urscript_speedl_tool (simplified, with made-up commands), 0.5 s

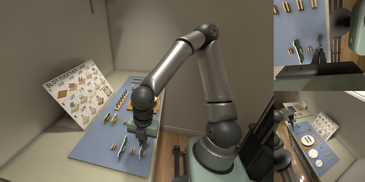R 11 447 341, 0 100 0, 96 0 -29, 3. Base. Camera 518, -2 50 86, 100 3 0

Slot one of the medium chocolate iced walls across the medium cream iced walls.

speedl(in_tool([0.159, -0.040, -0.057, 0.00, 0.00, 0.63]), a=5)
rq_move(255)
set_base([0.000, 0.000, 0.000])
